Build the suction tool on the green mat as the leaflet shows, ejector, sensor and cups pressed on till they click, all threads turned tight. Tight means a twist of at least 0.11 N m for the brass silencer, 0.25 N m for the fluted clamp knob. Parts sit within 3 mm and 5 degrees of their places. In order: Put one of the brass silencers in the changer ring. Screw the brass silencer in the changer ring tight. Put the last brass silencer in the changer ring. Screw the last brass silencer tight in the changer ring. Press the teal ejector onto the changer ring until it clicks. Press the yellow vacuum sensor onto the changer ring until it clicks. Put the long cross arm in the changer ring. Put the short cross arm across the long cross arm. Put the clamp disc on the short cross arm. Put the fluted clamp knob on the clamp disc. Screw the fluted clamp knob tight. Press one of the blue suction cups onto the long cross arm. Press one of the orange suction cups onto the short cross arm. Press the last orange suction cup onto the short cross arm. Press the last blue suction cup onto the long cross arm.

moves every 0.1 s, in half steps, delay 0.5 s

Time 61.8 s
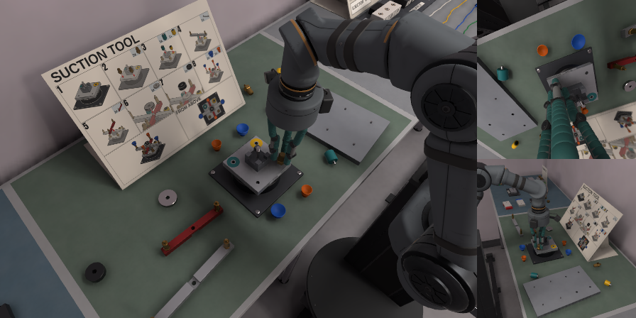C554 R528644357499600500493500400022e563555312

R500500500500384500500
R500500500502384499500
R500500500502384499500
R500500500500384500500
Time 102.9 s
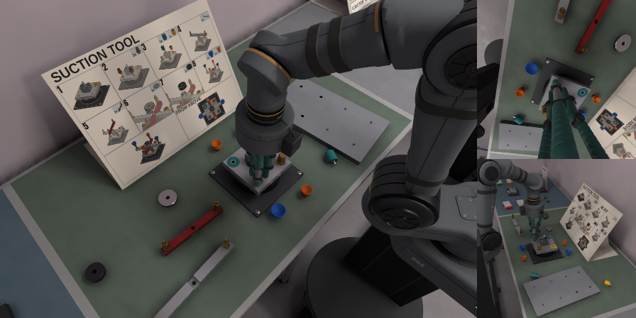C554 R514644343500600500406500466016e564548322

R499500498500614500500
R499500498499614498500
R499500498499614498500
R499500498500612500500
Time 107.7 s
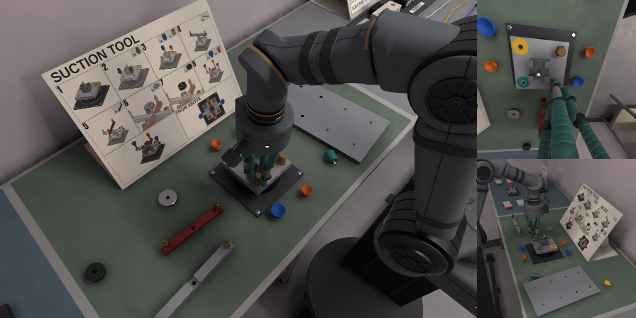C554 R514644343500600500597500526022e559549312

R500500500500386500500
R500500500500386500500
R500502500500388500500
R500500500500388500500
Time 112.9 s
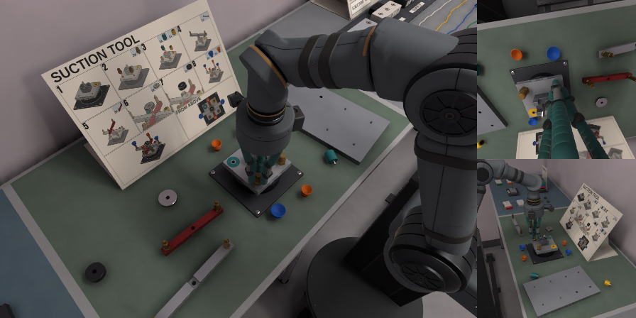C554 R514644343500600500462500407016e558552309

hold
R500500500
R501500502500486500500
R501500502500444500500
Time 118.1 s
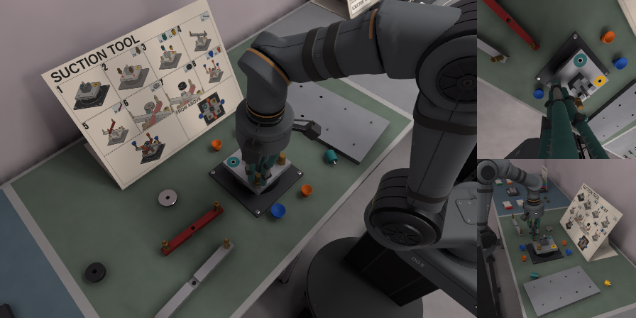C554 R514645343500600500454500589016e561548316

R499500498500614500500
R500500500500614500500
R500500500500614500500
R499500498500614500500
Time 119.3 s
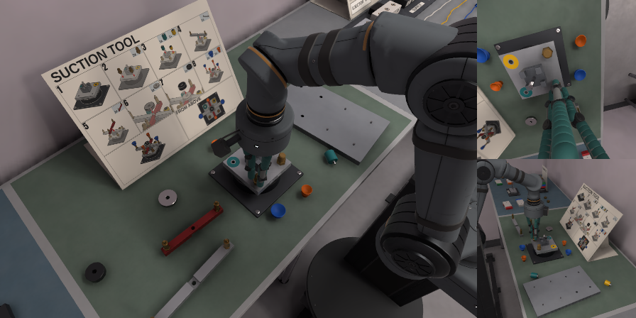C554 R514645343500600500588500452016e558550310

R499500498500612500500
R499500498500580500500
R499500498500534500500
hold
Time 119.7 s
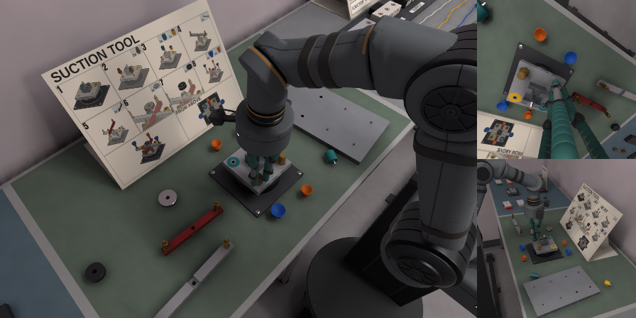C554 R514645343500600500522500402016e558551309

hold
R499500498500500500510
R499500498500500500505
R500500500
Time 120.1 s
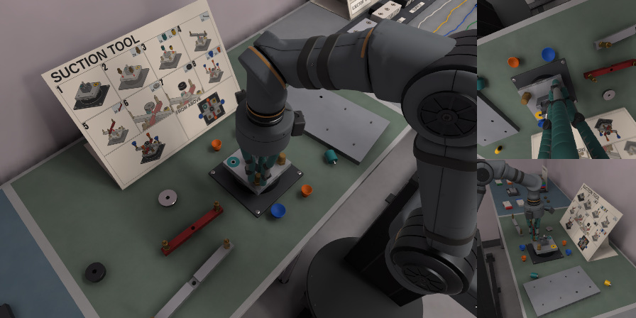C554 R514645343500600500456500410016e558552309

hold
R501500502500486500500
R500500500500444500500
R500500500500404500500
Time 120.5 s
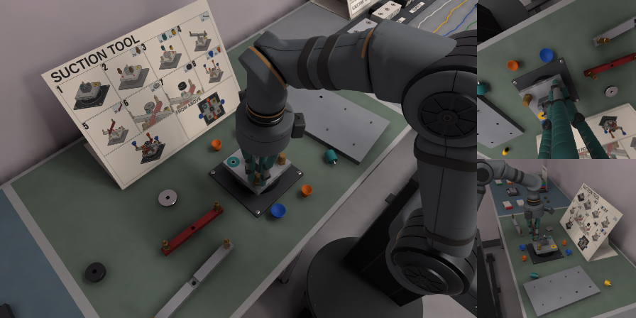C554 R514645343500600500456500410020e558552309

R500500500500388500500
R501500502500388500500
R500500500498388501500
R500500500498386501500
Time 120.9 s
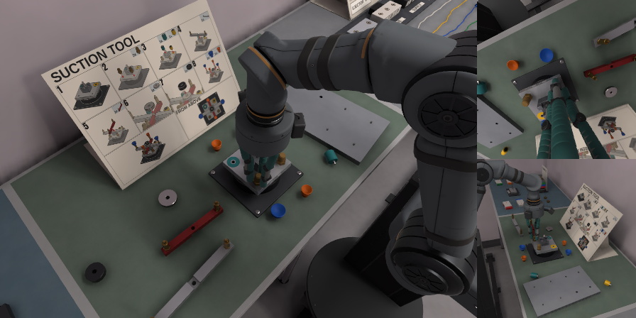C554 R514645343500600500472500404021e558552309

R500500500500386500500
R500500500500386500500
R500500500500386500500
R500500500498388501500
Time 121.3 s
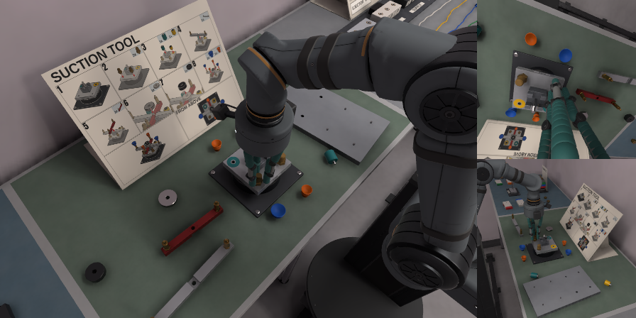C554 R514645343500600501544501410021e558551310

R500500500498388501500
R500500500498386501500
R500500500500386500500
R500500500500388500500
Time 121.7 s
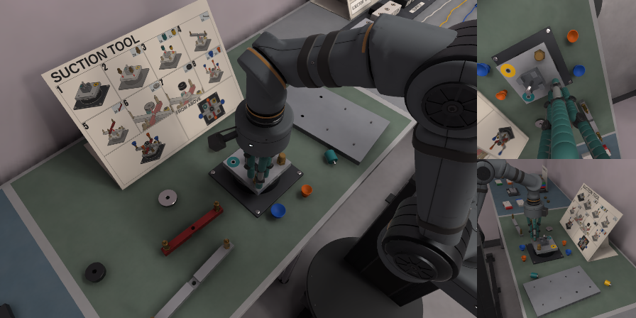C554 R514645343500600501599500484021e558550311

R500500500500388500500
R500500500498386501500
R500500500498386501500
R500500500500388500500
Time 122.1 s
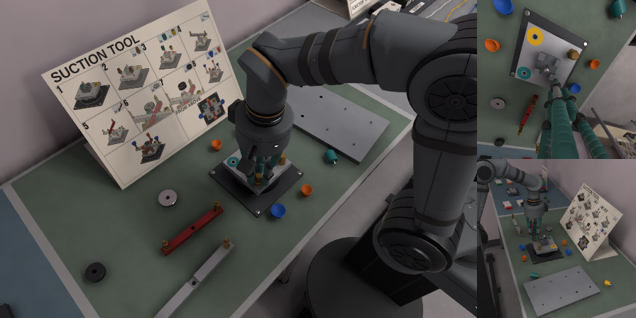C554 R514645343500600500583500555021e559549312

R500500500500388500500
R500500500500386500500
R501500502498386501500
R500500500498388501500
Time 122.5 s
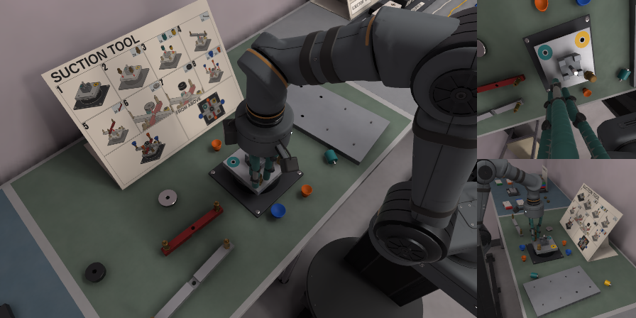C554 R514645343500600500514500599021e560549314

R500500500500388500500
R500500500500386500500
R500500500500386500500
R500500500500402500500
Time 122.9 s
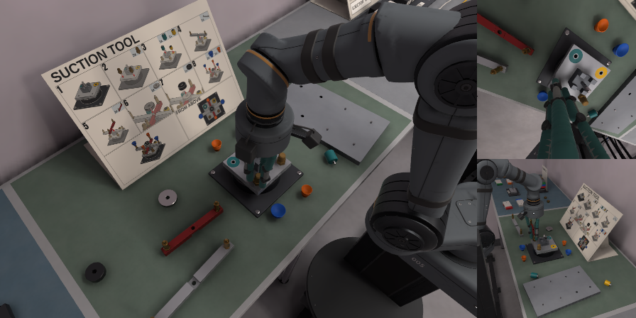C554 R514645343500600501435499576021e561548317

R500500500500444500500
hold
hold
R500500500498500501479
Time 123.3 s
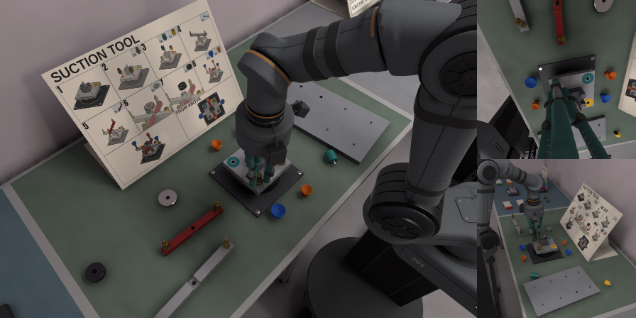C554 R514645343500600500400500501021e563548320

hold
hold
hold
hold
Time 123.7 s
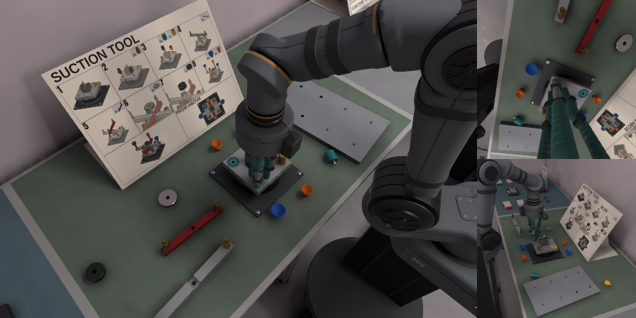C554 R514645343500600501406500466021e563548321

hold
R499500498500502500500
R499500498500536500500
R499500498500582500500
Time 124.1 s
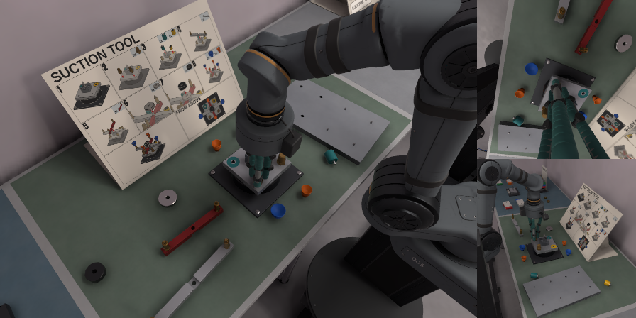C554 R514645343500600500406500466016e563548322

R499500498499608498500
R499500498499614498500
R499500498500616500500
R499500498500616500500
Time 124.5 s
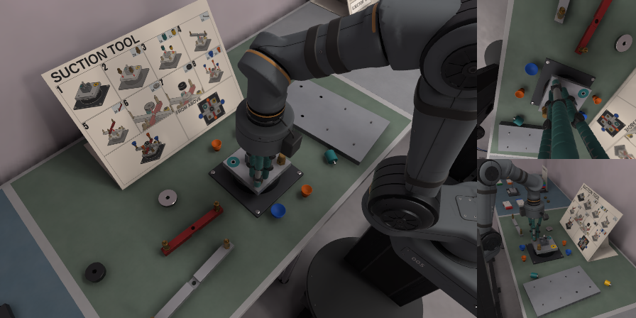C554 R514645343500600500405500469015e563548321

R499500498500616500500
R499500498500616500500
R499500498499616498500
R499500498499618498500
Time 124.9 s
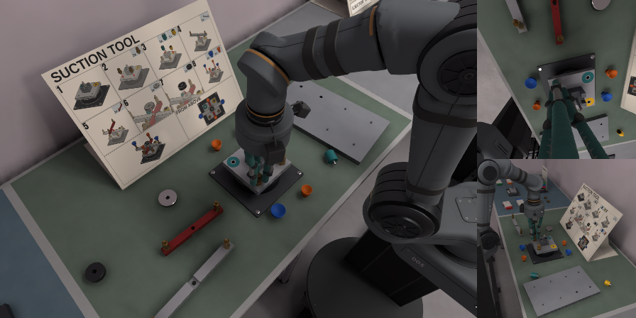C554 R514645343500600500411500546015e562548318

R499500498500618500500
R499500498500616500500
R499500498500616500500
R499500498500616500500
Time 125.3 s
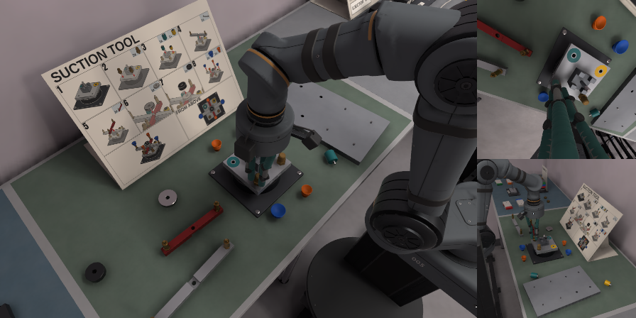C554 R514645343500600500477500597015e560549315

R499500498500616500500
R499500498500616500500
R499500498500616500500
R499500498500618500500
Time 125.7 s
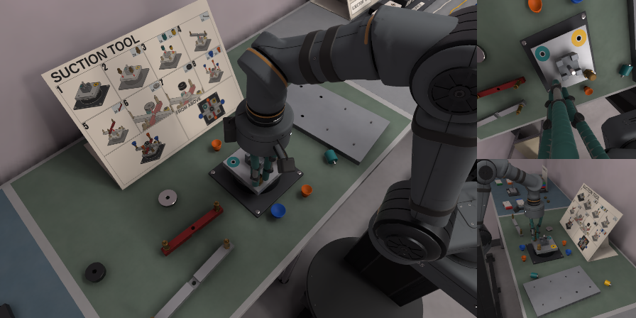C554 R514645343500600500568500573015e559549313

R499500498500618500500
R499500498499616498500
R499500498499616498500
R499500498500616500500
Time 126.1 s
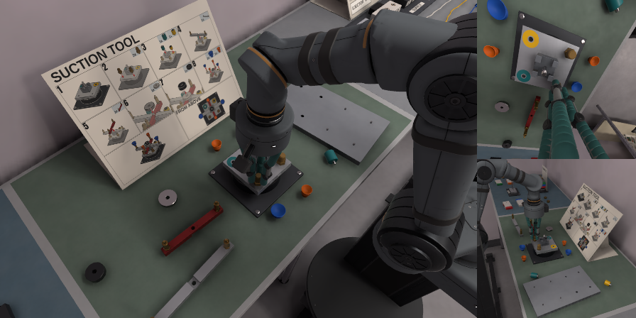C554 R514645343500600500600500496015e559550311

R499500498500616500500
R499500498500616500500
R499500498499598498500
R499502498499572498500
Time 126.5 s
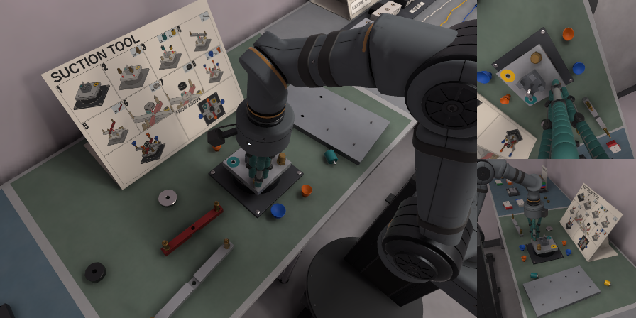C554 R514645343500600500570500428015e558551310

R500502500500548500500
R500502500500532500500
R501502498500522500500
R500502500500516500500
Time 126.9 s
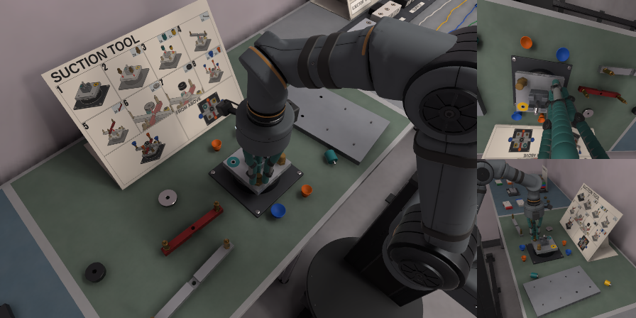C554 R514645343500600500486500401015e558552309

R500502500500510500500
hold
hold
R500502500500500500510
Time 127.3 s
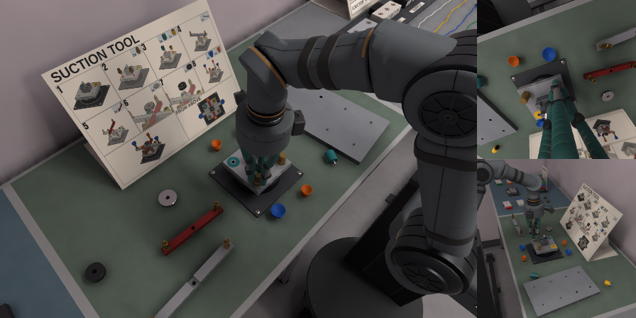C554 R514645343500600500461500408016e558552309

R500502500500498500506
hold
hold
R500500500500486500500
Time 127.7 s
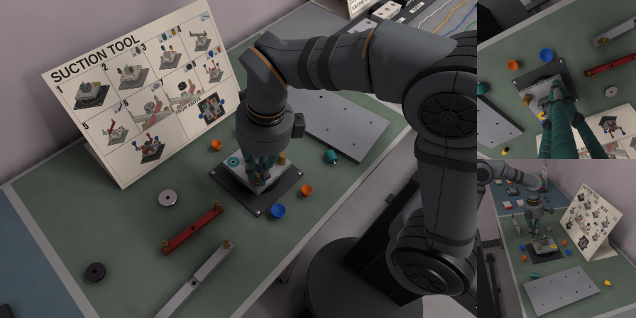C554 R514645343500600501455500410015e558552309

R500500500500442500500
R500500500500402500500
R500500500500386500500
R500500500500384500500
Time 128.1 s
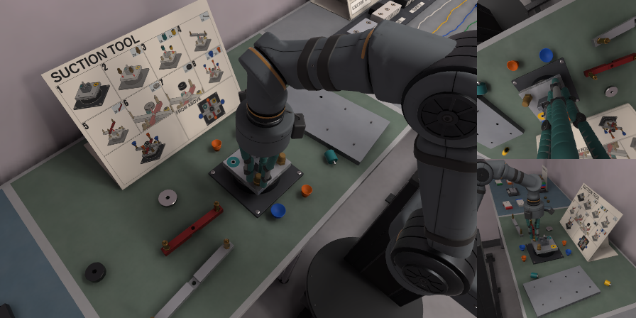C554 R514645343500600500456500410022e558552309

R500500500500384500500
R500498500498384501500
R500500500498384501500
R500500500500398500500
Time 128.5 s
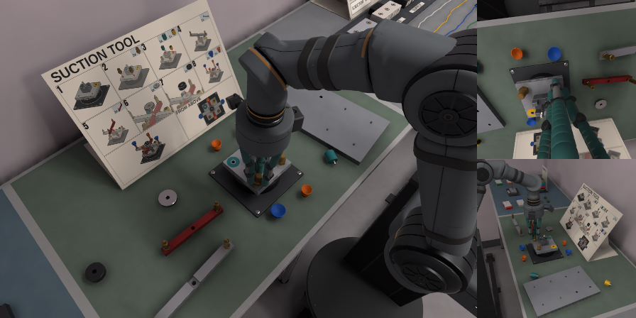C554 R514645343500600501515501401022e558551309

R500500500500440500500
hold
hold
R500500500500500500478
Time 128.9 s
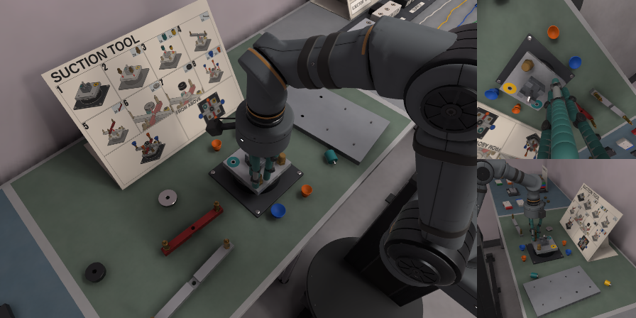C554 R514645343500600500579500439022e558551310

hold
hold
hold
hold
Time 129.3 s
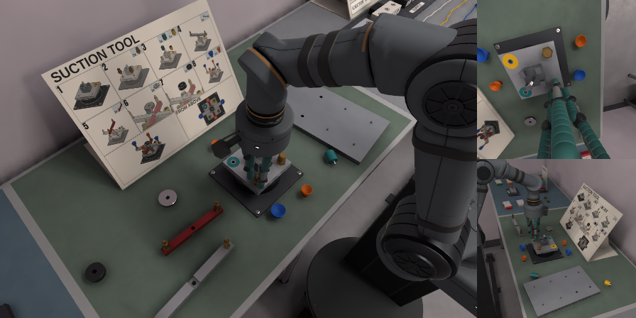C554 R514645343500600500596500472022e558550311

hold
R499500498500502500500
R499500498500516500500
R500500500500534500500
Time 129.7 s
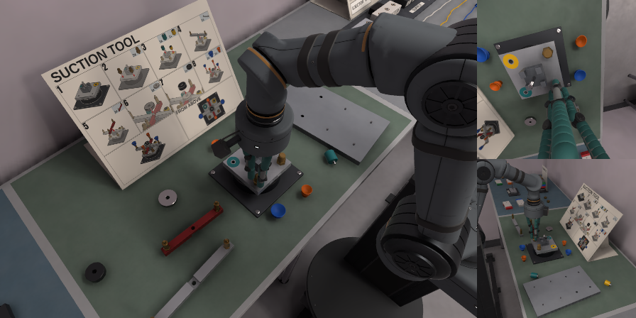C554 R514645343500600500596500473016e558550311

R499500498500540500500
R499500498500532500500
R499500498500522500500
R500500500500514500500
